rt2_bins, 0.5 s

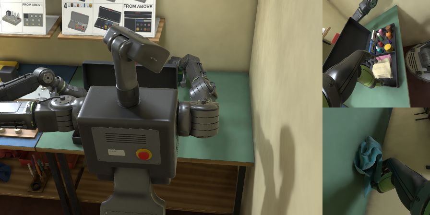R 761 -75 843, 67 -15 -73, 23 97 1, 27, tips 15 27 124, 21 69 125, 4 70 125, -13 69 122, -27 71 110. L 275 264 961, -1 -1 -100, -45 89 0, 60, tips 15 -9 125, 21 -84 125, 4 -84 125, -13 -85 122, -27 -87 109. Base. Camera -871 -226 1953, 77 11 -63, 11 -99 -4

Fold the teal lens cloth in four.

0 128 128 128 128 128 128 205 128 131 128 128 125 128 128 125 128 128 126 128 128 126 128 128 128 128 128 128 128 95 128 128 128 128 128 128 128 128 128 128 128 128 128 128 128 128 128 128
